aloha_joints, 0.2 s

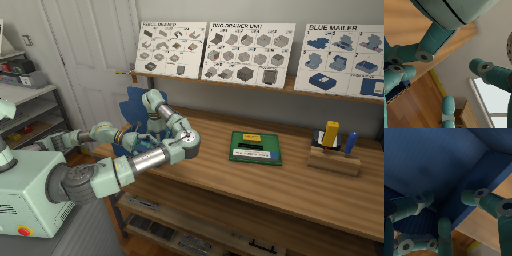R joints 92 60 -75 106 -135 136 -81, 451 -348 87, 0 0 -100, -23 -97 1, 38, tips 0 -28 146, 24 13 146, -24 9 146. L joints 72 -9 -75 97 -130 45 -1, 352 -360 127, -5 -94 -34, -3 -33 94, 67, tips 0 38 146, 33 -36 147, -33 -19 146. Torso joints 202. Base. Camera -417 -634 738, 84 12 -53, 11 -99 -4
[1.264, -0.158, -1.315, 1.687, -2.263, 0.790, -0.019, 0.47, 0.000, 0.038, 0.146, 0.033, -0.036, 0.147, -0.033, -0.019, 0.146, 1.614, 1.052, -1.303, 1.855, -2.353, 2.370, -1.411, 0.27, 0.000, -0.028, 0.146, 0.024, 0.013, 0.146, -0.024, 0.009, 0.146, 0.202, 0.000, 0.000, 0.000]

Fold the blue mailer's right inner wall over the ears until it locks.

[1.304, -0.070, -1.271, 1.778, -2.208, 0.839, -0.010, 0.52, 0.000, 0.038, 0.146, 0.033, -0.048, 0.145, -0.033, -0.019, 0.146, 1.614, 1.055, -1.302, 1.858, -2.355, 2.368, -1.412, 0.29, 0.000, -0.028, 0.146, 0.024, 0.015, 0.146, -0.025, 0.015, 0.147, 0.202, 0.000, 0.000, 0.000]
